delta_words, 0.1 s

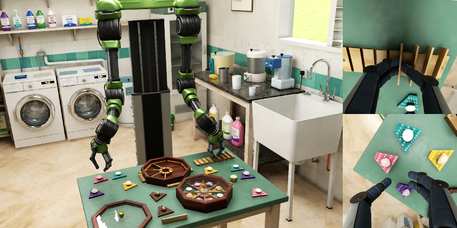R -393 825 1587, 0 100 1, 92 0 -39, 35, tips 0 -27 145, 12 25 147, -12 25 147. L 223 898 1817, 0 100 0, 94 0 35, 0, tips 0 9 145, 12 -8 146, -12 -7 146. Base. Camera 1747, -1 33 94, 100 4 0

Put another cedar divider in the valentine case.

R right 0 open 1t500500500i500500500m500500500 L up 9 tipaway 0t500486493i500510496m500512495 B500500500
